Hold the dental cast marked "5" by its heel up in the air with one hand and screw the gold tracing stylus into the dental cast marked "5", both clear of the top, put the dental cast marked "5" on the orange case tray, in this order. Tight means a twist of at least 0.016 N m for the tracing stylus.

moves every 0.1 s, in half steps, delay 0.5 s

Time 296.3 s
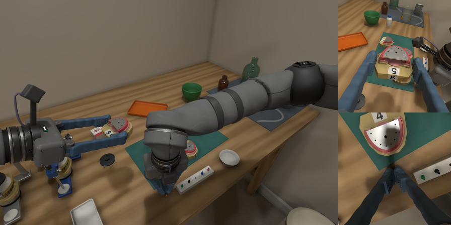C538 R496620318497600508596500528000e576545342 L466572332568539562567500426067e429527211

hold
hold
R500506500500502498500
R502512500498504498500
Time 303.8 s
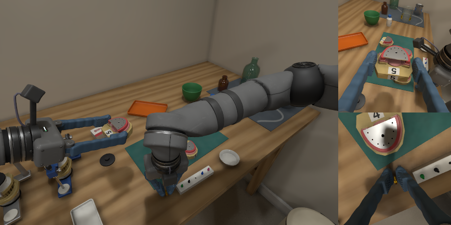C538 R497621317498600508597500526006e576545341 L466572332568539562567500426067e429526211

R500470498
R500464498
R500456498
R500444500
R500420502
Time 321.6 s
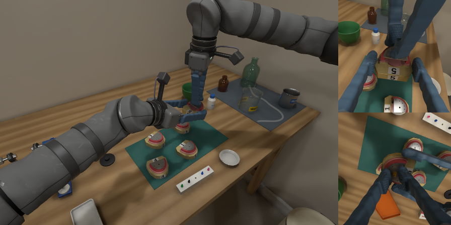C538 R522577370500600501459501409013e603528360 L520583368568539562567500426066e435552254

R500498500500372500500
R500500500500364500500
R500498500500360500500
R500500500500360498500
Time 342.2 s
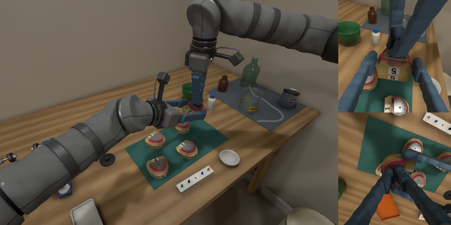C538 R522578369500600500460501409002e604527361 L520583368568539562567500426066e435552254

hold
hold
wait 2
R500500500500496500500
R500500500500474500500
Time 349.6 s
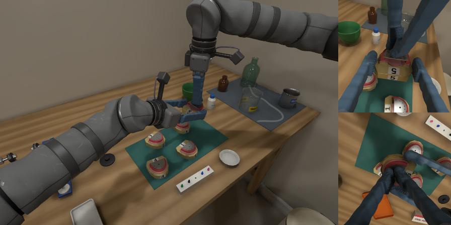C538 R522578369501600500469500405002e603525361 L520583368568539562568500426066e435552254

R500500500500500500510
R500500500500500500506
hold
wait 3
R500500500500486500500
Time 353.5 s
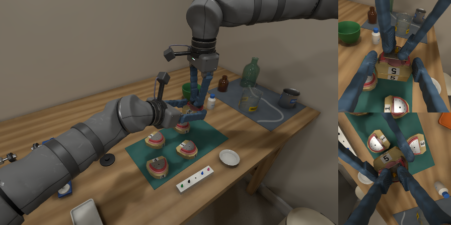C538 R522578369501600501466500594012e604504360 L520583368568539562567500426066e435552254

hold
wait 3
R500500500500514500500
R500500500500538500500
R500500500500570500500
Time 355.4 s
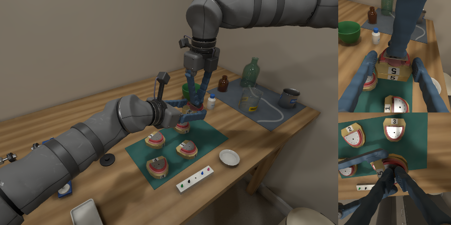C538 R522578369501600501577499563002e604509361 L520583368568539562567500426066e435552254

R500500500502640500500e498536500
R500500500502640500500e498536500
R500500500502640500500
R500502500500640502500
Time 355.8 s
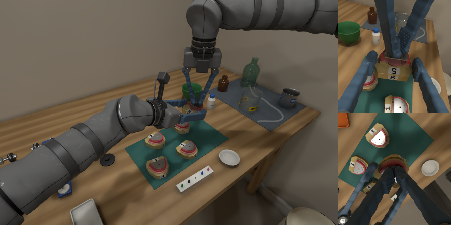C538 R522578369501600500599499483002e605513361 L520583368568539562567500426066e435552254

R500500500500640502500
R500500500500632502500
R500500500500616500500
R500500500500586500500
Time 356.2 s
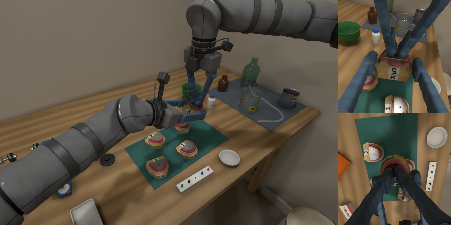C538 R522578369501600501559500419002e604518361 L520583368568539562567500426066e435552254

R500500500500552500500
hold
hold
hold
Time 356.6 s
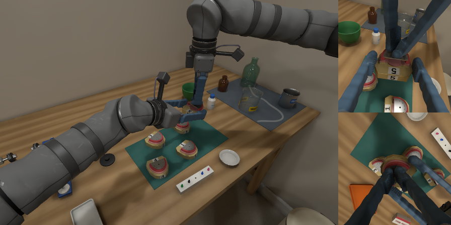C538 R522578369500600501488501401002e604523361 L520583368568539562567500426066e435552254

hold
hold
R500500500500500500510
R500500500500500500506
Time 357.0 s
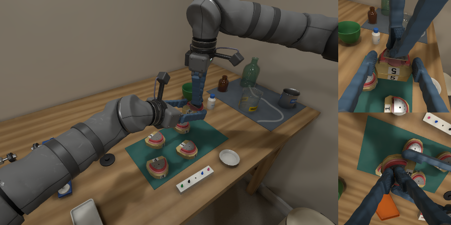C538 R522578369501600500460501408002e604526361 L520583368568539562567500426066e435552254

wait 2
R500500500500486500500
R500500500500462500500
R500500500500430500500
R500500500500400500500
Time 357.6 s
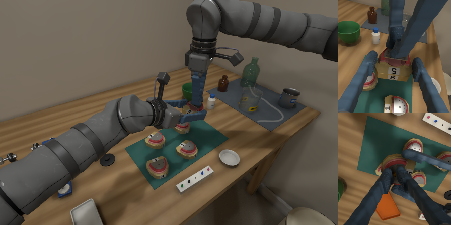C538 R522578369501600500459501409016e604526361 L520583368568539562567500426066e435552254

R500500500500378500500
R500498500500366500500
R500500500498362498500
R500500502498360498500e500472500
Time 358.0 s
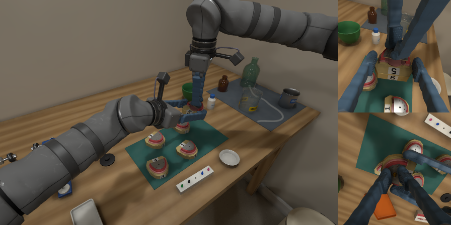C538 R522578369501600501469501405012e604525361 L520583368568539562567500426066e435552254

R500500500498360498500
R500500500500360500500
R500500500500360500500
R500500500500360500500
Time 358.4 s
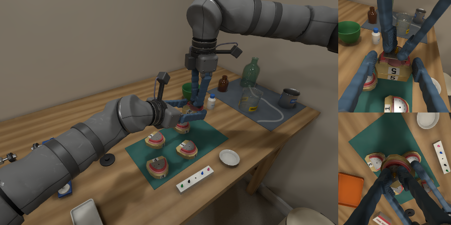C538 R522578369500600501524501403012e604521361 L520583368568539562567500426066e435552254

R500500500498360500500
R500498500498360500500
R500500500498360500500
R500498500500360500500
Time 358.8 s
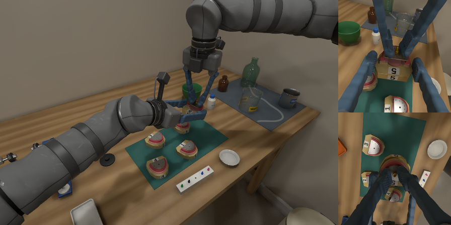C538 R522578369501600500589499455012e604516361 L520583368568539562567500426066e435552254

R500500500500360500500
R500500500500360500500e500482498
R500500500500360500500e500484498
R500500500500358500500e498486498
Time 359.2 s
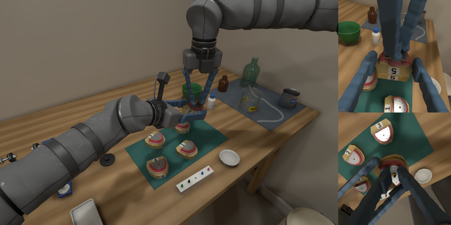C538 R522578369501600500596499529012e604511361 L520583368568539562567500426066e435552254

R500498500498368498500
R500498500498384498500
R500500500500414500500
R500500500500448500500
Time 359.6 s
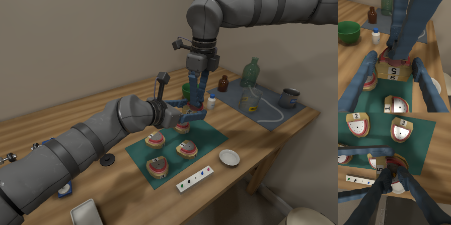C538 R522578369501600501549499587012e604507360 L520583368568539562567500426066e435552254

hold
hold
hold
hold
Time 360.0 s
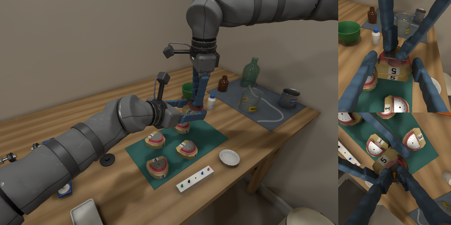C538 R522578369501600500481500598012e604505360 L520583368568539562567500426066e435552254

hold
R500500500500500500488
hold
hold
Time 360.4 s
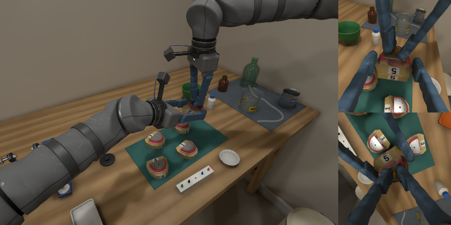C538 R522578369501600501466500594012e604504360 L520583368568539562567500426066e435552254

hold
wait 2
R500500500500514500500
R500500500500538500500
R500500500500570500500
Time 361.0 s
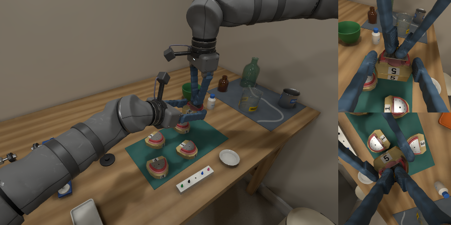C538 R522578369501600501466500594002e604504360 L520583368568539562567500426066e435552254

R500500500500602502500
R500500500500622502500
R500500500502634502500
R500500500502638500500
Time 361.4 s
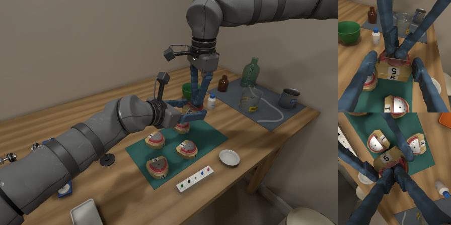C538 R522578369501600500467500594002e604504360 L520583368568539562567500426066e435552254

R500500500500640500500e501526504
R500500500500640500500e501530504
R500502500500640500500
R500502500502640500500
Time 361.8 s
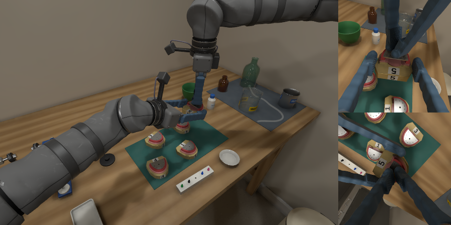C538 R522578369500600500522500598002e604505360 L520583368568539562567500426066e435552254

R500500500502640500500
R500500500502640500500
R500500500500640502500
R500502500500642502500
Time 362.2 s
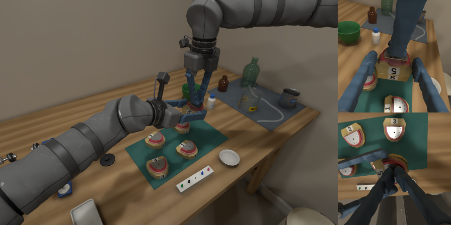C538 R522578369501600500583499556002e604509361 L520583368568539562567500426066e435552254

R500500500500642502500
R500502500500642500500
R500500500500640500500e496536499
R500500500500640500500
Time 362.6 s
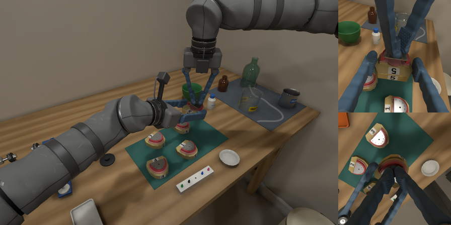C538 R522578369501600501598499483002e604513361 L520583368568539562567500426066e435552254

R500502500500640500500
R500502500500632500500
R500502500502616500500
R500500500502586500500
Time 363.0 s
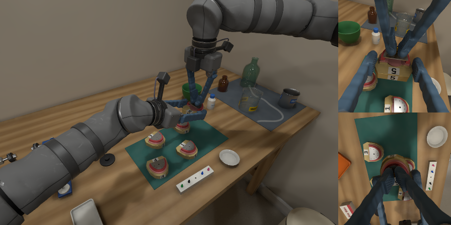C538 R522578369500600500558500419002e605517361 L520583368568539562567500426066e435552254

R500500500500552500500
hold
hold
hold
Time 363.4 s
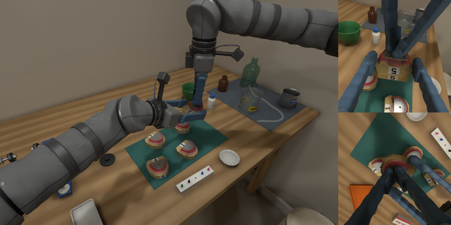C538 R522578369501600500488500401002e604523361 L520583368568539562567500426066e435552254

hold
hold
R500500500500500500510
R500500500500500500506
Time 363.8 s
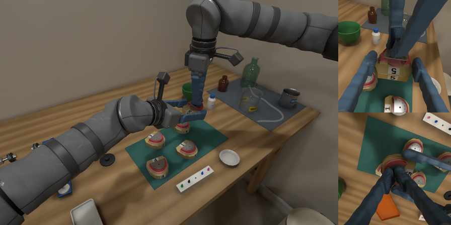C538 R522578369501600500459500409002e603525361 L520583368568539562567500426066e435552254

hold
hold
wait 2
R500500500500486500500
R500500500500460500500
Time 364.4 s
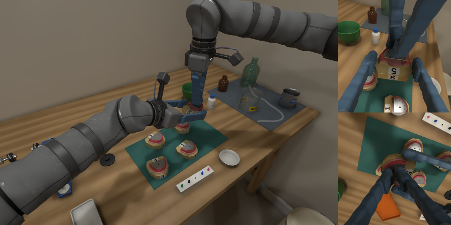C538 R522578369501600500459500409015e603525361 L520583368568539562567500426066e435552254

R500500500500428500500
R500500500500398500500
R500500500500378500500
R500500500500368500500
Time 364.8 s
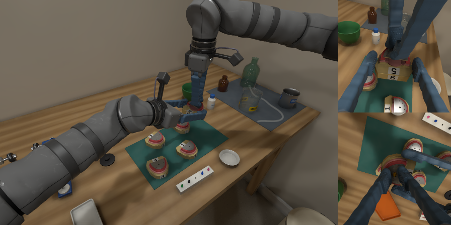C538 R522578369501600500459500409012e603525361 L520583368568539562567500426066e435552254

R500500500500362500500
R500500500498360500500e502474502
R500500502498360500500e502474500
R500500502498360498500e502474500
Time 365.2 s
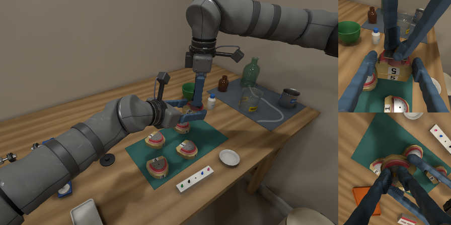C538 R522578369501600500497500400012e604523361 L520583368568539562567500426066e435552254

R500498500500360500500e500472500
R500498500500360500500e500472498
R500500498500360500500e502474498
R500500500500360500500e500474498
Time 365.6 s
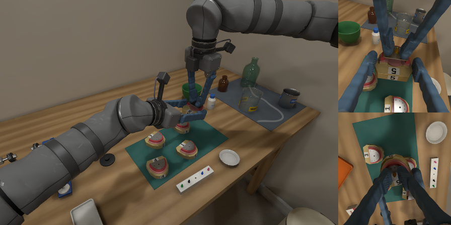C538 R522578369501600500566500425012e604518361 L520583368568539562567500426066e435552254

R500500500500360500500e500476498
R500498500498360500500
R500500500498358498500
R500500500498358498500
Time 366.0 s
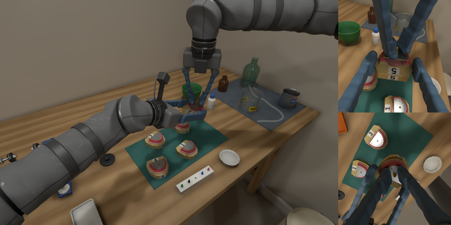C538 R522578370501600500600499491012e604514361 L520583368568539562567500426066e435552254

R500500500500358500500
R500500500500360500500
R500500500500370500500
R500500500498386500500
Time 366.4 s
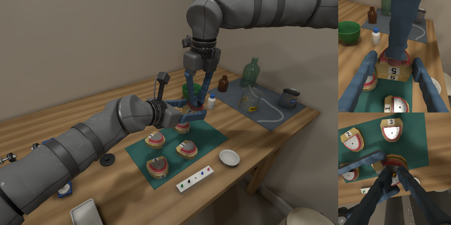C538 R522578369501600500578499563012e604510361 L520583368568539562567500426066e435552254

R500500500498414500500
R500500500500448500500
hold
hold
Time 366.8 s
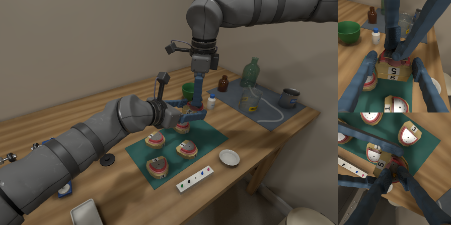C538 R522578369501600501512499599012e604506360 L520583368568539562567500426066e435552254

hold
hold
hold
R500500500500500500488
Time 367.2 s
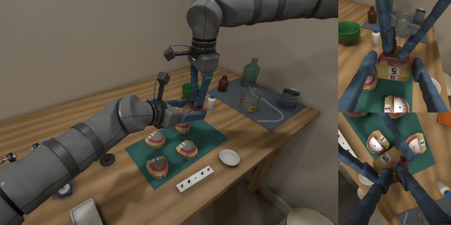C538 R522578370501600501468500595012e604503360 L520583368568539562567500426066e435552254

hold
hold
hold
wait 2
R500500500500514500500
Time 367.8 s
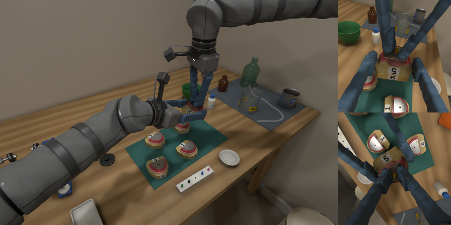C538 R522578369501600501466499594012e604503360 L520583368568539562567500426066e435552254

R500500500500538500500
R500500500500570500500
R500500500500600500500e503520504
R500500500500622500500
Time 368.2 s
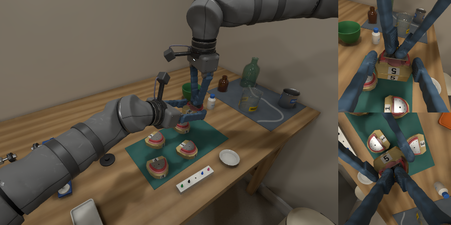C538 R522578369501600501466499594002e604503360 L520583368568539562567500426066e435552254

R500500500500634502500
R500500500500638502500
R500500500502638500500
R500500500500640500500
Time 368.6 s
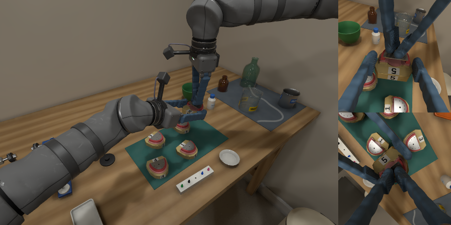C538 R522578369501600501488500599002e604504360 L520583368568539562567500426066e435552254

R500502500502640500500
R500500500502640500500
R500500500502640500500e503530504
R500500500500640502500
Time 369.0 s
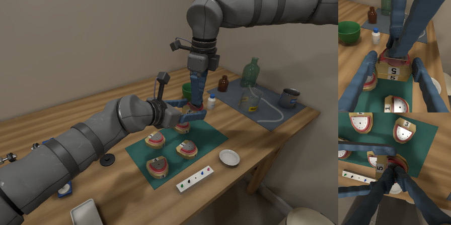C538 R522578369500600500548500588002e604507360 L520583368568539562567500426066e435552254

R500502500500640502500
R500502500500640502500
R500500500500640500500
R500500500500640500500
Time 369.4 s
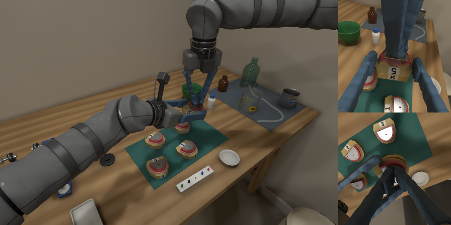C538 R522578369501600501598499521002e604510361 L520583368568539562567500426066e435552254

R500500500500640500500
R500500500500640500500
R500502500500640500500
R500500500500632500500
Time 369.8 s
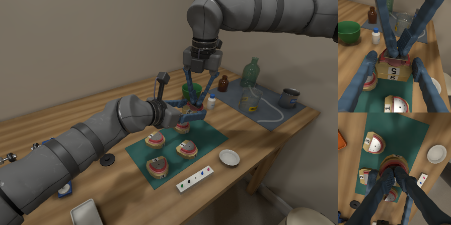C538 R522578369500600501585500448002e605515361 L520583368568539562567500426066e435552254

R500502500500616500500e495534497
R500500500502586500500
R500500500500552500500
hold
